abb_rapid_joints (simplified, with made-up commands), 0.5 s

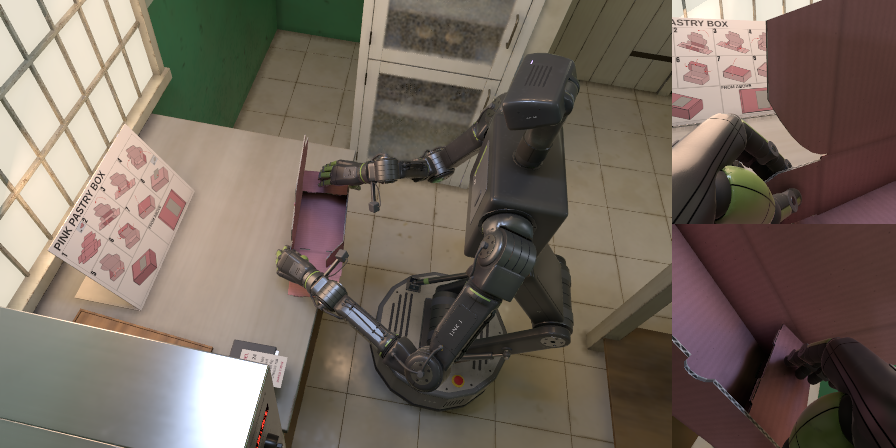R joints 22 9 -41 118 -21 -102 17, 459 -117 864, 16 -42 -89, 98 14 11, 96, tips 15 -10 124, 23 107 123, 3 103 125, -12 105 122, -28 102 103. L joints 22 42 -39 95 60 -14 25, 550 134 839, 30 -69 -66, -90 1 -43, 0, tips 15 -39 124, 20 -54 126, 4 -50 125, -12 -46 120, -28 -49 110. Torso joints 402. Base. Camera 322 848 2075, 8 -56 -83, -98 -21 4
T_ROB_R: MoveAbsJ [22.4,9.4,-41.1,117.8,-21.1,-101.8,16.8], v10, fine, tool0;
T_ROB_R: g_MoveTo 96.0;
T_ROB_R: Set_thumb [14.8,-10.2,123.6];
T_ROB_R: Set_index [22.7,107.2,123.5];
T_ROB_R: Set_middle [3.3,103.1,124.9];
T_ROB_R: Set_ring [-12.4,104.5,121.6];
T_ROB_R: Set_little [-27.9,102.4,103.4];
T_ROB_L: MoveAbsJ [21.7,41.6,-38.7,95.2,59.6,-14.1,25.2], v10, fine, tool0;
T_ROB_L: g_MoveTo 0.0;
T_ROB_L: Set_thumb [15.3,-39.2,123.6];
T_ROB_L: Set_index [20.1,-54.1,125.9];
T_ROB_L: Set_middle [4.2,-50.1,124.8];
T_ROB_L: Set_ring [-11.9,-45.8,120.4];
T_ROB_L: Set_little [-27.7,-48.8,109.5];
Set_torso [401.8];
Set_base [0.0,0.0,0.0];

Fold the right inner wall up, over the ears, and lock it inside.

T_ROB_R: MoveAbsJ [22.0,18.8,-38.4,122.4,-5.8,-93.8,3.9], v80, fine, tool0;
T_ROB_R: Set_thumb [14.7,-13.4,122.6];
T_ROB_R: Set_index [22.7,109.5,122.9];
T_ROB_R: Set_middle [4.5,111.7,124.6];
T_ROB_R: Set_ring [-12.4,107.9,121.1];
T_ROB_R: Set_little [-27.9,106.3,100.9];
T_ROB_L: MoveAbsJ [21.8,41.6,-39.0,95.1,59.8,-13.9,24.9], v10, fine, tool0;
T_ROB_L: Set_thumb [12.2,-50.3,119.5];
T_ROB_L: Set_index [19.7,-39.3,119.8];
T_ROB_L: Set_middle [4.5,-47.0,123.2];
T_ROB_L: Set_ring [-12.1,-45.2,120.1];
T_ROB_L: Set_little [-27.7,-49.4,109.5];
